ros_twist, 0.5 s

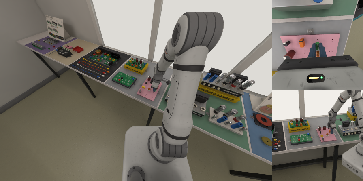R 483 -11 51, 0 0 -100, -89 45 0, 11. Base. Head 0 53. Camera -2 149 682, 60 0 -80, 0 -100 0

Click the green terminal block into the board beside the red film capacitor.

twist: {linear: {x: 0.062, y: 0.145, z: 0.054}, angular: {x: -0.01, y: 0.00, z: 1.21}}
gripper: {position: 0.000}
cmd_vel: {linear: {x: 0.000, y: 0.000}, angular: {z: 0.000}}
head: {pan: 0.00, tilt: 0.00}
